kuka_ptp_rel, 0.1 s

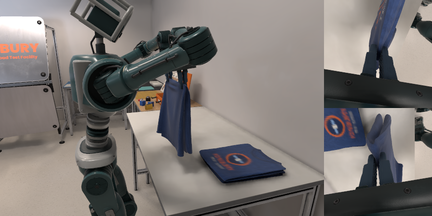R joints 119 37 -88 117 -67 95 172, 359 -108 419, 11 0 -99, -99 0 -11, 7. L joints 113 34 -81 115 -70 100 -6, 364 96 421, 11 0 -99, -99 0 -11, 7. Torso joints 502. Base. Camera 16 -930 581, 28 92 -28, 96 -29 -1

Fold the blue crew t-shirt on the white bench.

R: PTP_REL {A1 0.00, A2 0.12, A3 0.02, A4 0.08, A5 0.01, A6 0.00, A7 -0.03}
R: GRIP(4.2)
L: PTP_REL {A1 0.03, A2 -0.10, A3 0.00, A4 -0.02, A5 0.02, A6 0.01, A7 0.08}
L: GRIP(5.8)
SET_base({forward -8.1, left 13.7, turn_left -0.03})
